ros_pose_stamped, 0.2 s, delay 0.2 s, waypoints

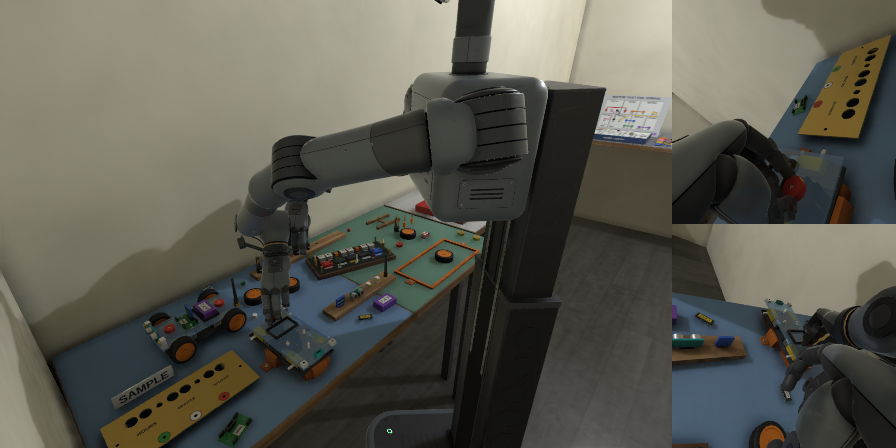R 405 -198 123, 0 1 -100, 11 99 1, 31, tips 17 14 109, 27 79 110, 6 44 75, -13 40 67. L 461 22 69, -1 13 -99, 12 -98 -13, 7, tips 15 -37 121, 25 -69 126, 6 -52 120, -14 -43 56. Base. Camera 296 733 632, 1 -91 -42, -100 1 -4
right_pose: {position: {x: 0.4047, y: -0.1977, z: 0.1233}, orientation: {x: -0.055, y: -0.999, z: -0.003, w: 0.000}}
right_gripper: {position: 0.0314}
right_thumb: {thumb_x: 0.0171, thumb_y: 0.0137, thumb_z: 0.1092}
right_index: {index_x: 0.0269, index_y: 0.0791, index_z: 0.1101}
right_middle: {middle_x: 0.0056, middle_y: 0.0440, middle_z: 0.0748}
right_ring: {ring_x: -0.0131, ring_y: 0.0402, ring_z: 0.0667}
left_pose: {position: {x: 0.4613, y: 0.0224, z: 0.0690}, orientation: {x: -0.996, y: -0.059, z: 0.002, w: 0.067}}
left_gripper: {position: 0.0072}
left_thumb: {thumb_x: 0.0148, thumb_y: -0.0370, thumb_z: 0.1211}
left_index: {index_x: 0.0255, index_y: -0.0691, index_z: 0.1257}
left_middle: {middle_x: 0.0056, middle_y: -0.0525, middle_z: 0.1203}
left_ring: {ring_x: -0.0136, ring_y: -0.0427, ring_z: 0.0559}
base: {forward: 0.0000, left: 0.0000, turn_left: 0.000}

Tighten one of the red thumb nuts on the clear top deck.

right_pose: {position: {x: 0.4073, y: -0.1979, z: 0.1220}, orientation: {x: -0.055, y: -0.999, z: -0.003, w: 0.002}}
right_thumb: {thumb_x: 0.0170, thumb_y: 0.0132, thumb_z: 0.1092}
right_index: {index_x: 0.0266, index_y: 0.0795, index_z: 0.1103}
right_middle: {middle_x: 0.0056, middle_y: 0.0440, middle_z: 0.0749}
right_ring: {ring_x: -0.0132, ring_y: 0.0402, ring_z: 0.0667}
left_pose: {position: {x: 0.4677, y: 0.0224, z: 0.0668}, orientation: {x: -0.996, y: -0.058, z: 0.000, w: 0.063}}
left_gripper: {position: 0.0001}
left_thumb: {thumb_x: 0.0173, thumb_y: -0.0446, thumb_z: 0.1186}
left_index: {index_x: 0.0250, index_y: -0.0586, index_z: 0.1232}
left_middle: {middle_x: 0.0056, middle_y: -0.0515, middle_z: 0.1196}
left_ring: {ring_x: -0.0133, ring_y: -0.0419, ring_z: 0.0555}
base: {forward: -0.0002, left: 0.0000, turn_left: 0.000}
